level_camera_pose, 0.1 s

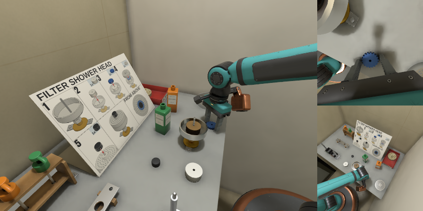R 226 442 516, 0 100 0, -40 0 92, 54. Camera 458, -1 56 83, 100 1 0
R557610379500600500460500592054

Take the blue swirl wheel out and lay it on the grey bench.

R557611379500600500460500592059
